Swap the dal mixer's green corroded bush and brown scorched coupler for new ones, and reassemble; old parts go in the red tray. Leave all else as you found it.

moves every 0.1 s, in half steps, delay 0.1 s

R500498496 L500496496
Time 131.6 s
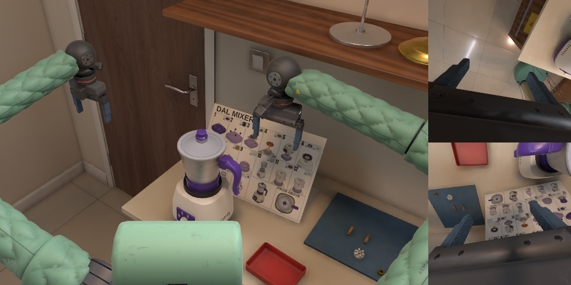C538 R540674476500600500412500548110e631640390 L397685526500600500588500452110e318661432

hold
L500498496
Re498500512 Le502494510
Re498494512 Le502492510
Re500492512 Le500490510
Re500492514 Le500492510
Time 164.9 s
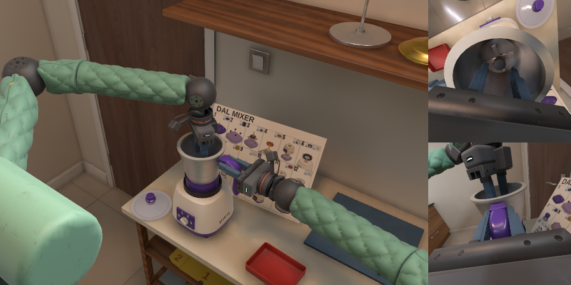C538 R503688471421500561561500579029e607662329 L487695484500600500469500595042e361635499

L500524497
L500520497
L499514496
L499510496
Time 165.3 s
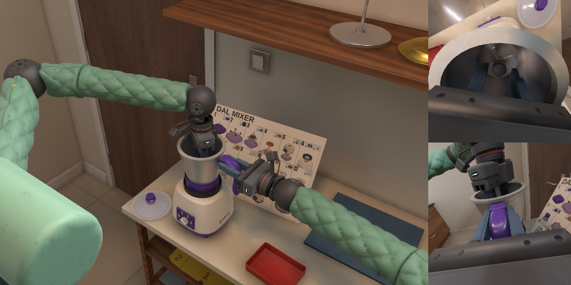C538 R503688471421500561561500579029e607662329 L487701484500600500469500595042e362637499

hold
hold
L499496498500500500460
L499496498500500500460
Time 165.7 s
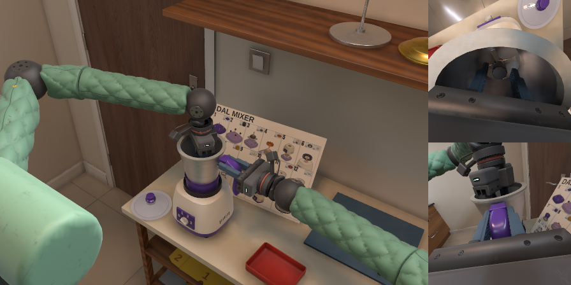C538 R503688471421500561561500579029e607662329 L487702484500600500469500595042e362637499

L500498497500500500460
L500498497500500500474
hold
L500504497
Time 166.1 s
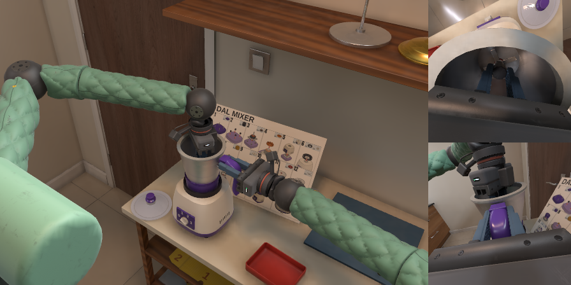C538 R503688471421500561561500579029e607662329 L487702484500600500469500595025e362637499

L500510497
L500514497
L500518497500492500500
L500518497500454500500e514504502
L500518497500414500500e511500502
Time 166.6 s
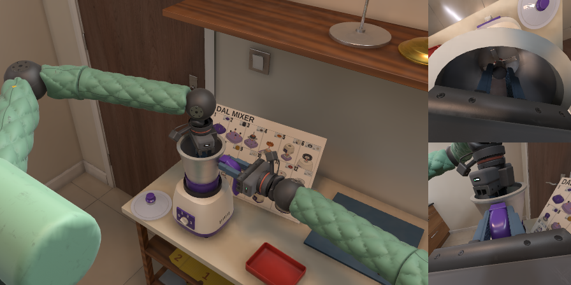C538 R503688471421500561561500579029e607662329 L487702484500600500464500593025e362637499

L500516497500390500500e511500502
L500516497500388500500e511500502
L499514498500386500500e513496501
L499514498500386500500e513496501
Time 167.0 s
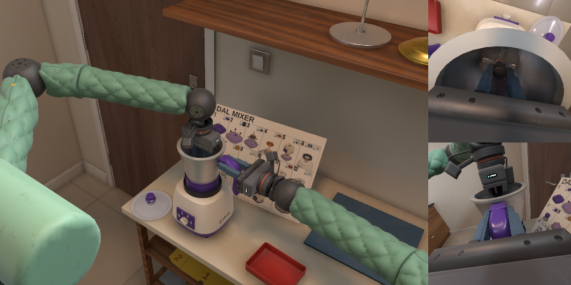C538 R503688471421500561561500579029e607662329 L487702484500600500409500542025e362634499

L499514498500386500500e513496501
L499512498500386500500e513496501
L499512498500388500500e513496501
L499510498500388500500e513494501
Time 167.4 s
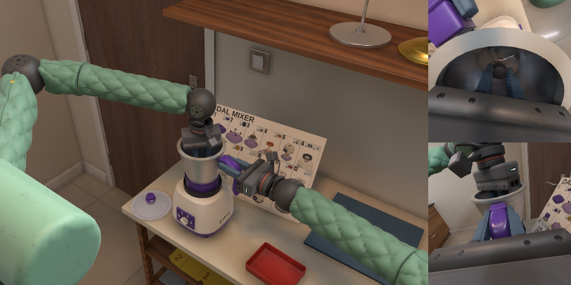C538 R503688471421500561561500579029e607662329 L487702484500600500407500463025e362631498

L498510497500386500500e513494501
L498510497500386500500e513494501
L498508497500388500500e514492500
L498508497500388500500e514492500
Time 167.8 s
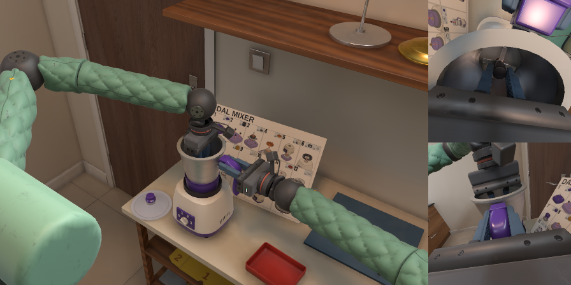C538 R503688471421500561561500579029e607662329 L487702484500600500463500407025e363628497

L498506497500386500500e514492500
L498506497500386500500
L497506495500388500500e516488498
L497504495500386500500
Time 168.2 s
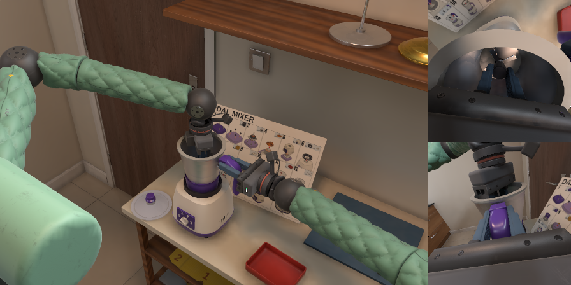C538 R503688471421500561561500579029e607662329 L487702484500600500543500410025e363624496

L497504495500386500500e518486497
L497502495500388500500
L497502495500386500500e518484497
L498500494500388500500
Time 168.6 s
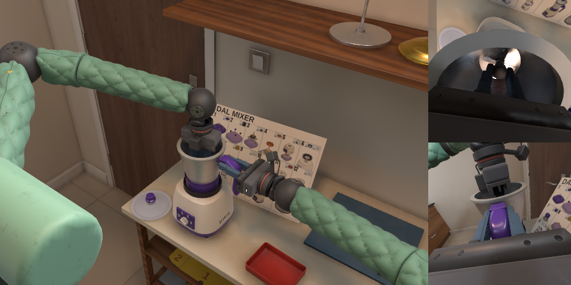C538 R503688471421500561561500579029e607662329 L487702484500600500595500470025e363620495

L499500496500386500500e519480496
L499500496500390500500
L499498496500390500500e521480495
L499498496500394500500
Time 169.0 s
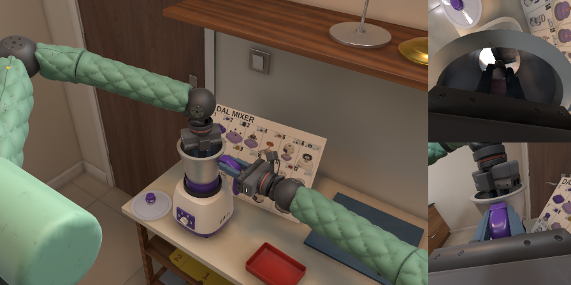C538 R503688471421500561561500579029e607662329 L487701484500600500588500548025e364615493

L499498496500432500500
hold
L499498496500496500500
hold
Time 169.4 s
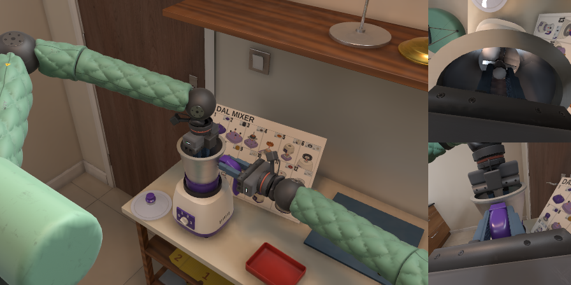C538 R503688471421500561561500579029e607662329 L487701484500600500561500579025e364613492

hold
L499498496500500500517
hold
hold
L500498497
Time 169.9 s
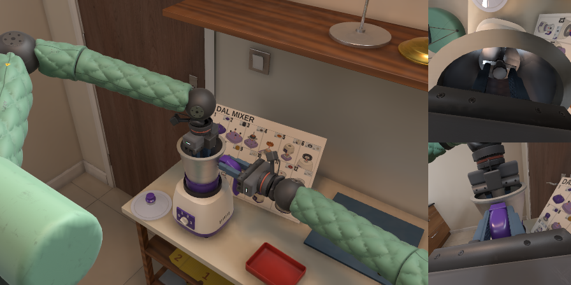C538 R503688471421500561561500579029e607662329 L487702484500600500561500579042e364614492

L500496497500508500500
L500496497500546500500e515512507
L500498497500588500500
L499498498500608500500e511528512
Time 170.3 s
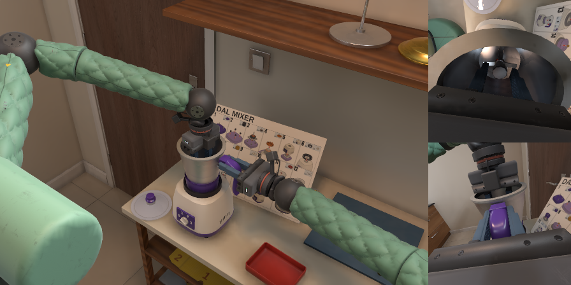C538 R503688471421500561561500579029e607662329 L487701484500600500583500556042e364615493

L499498498500612500500
L500496497500612500500e511528512
L499498496500612500500
L500496497500614500500e511524509
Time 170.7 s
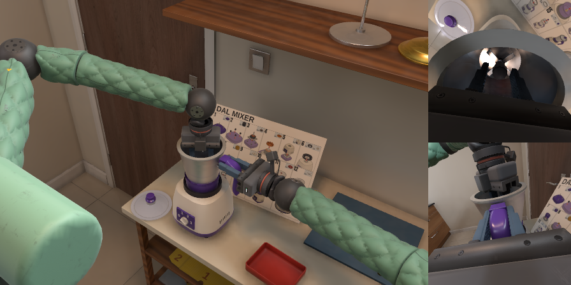C538 R503688471421500561561500579029e607662329 L487701484500600500597500477042e363621495

L500498497500612500500
L500496497500614500500e511524509
L498498497500610500500
L499496496500614500500e511522509
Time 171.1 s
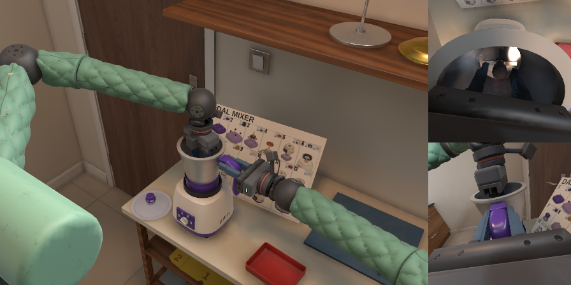C538 R503688471421500561561500579029e607662329 L487702484500600500550500413042e362625496

L500498497500614500500
L500496497500614500500e513520508
L499498498500610500500
L500496497502612499500e512520506
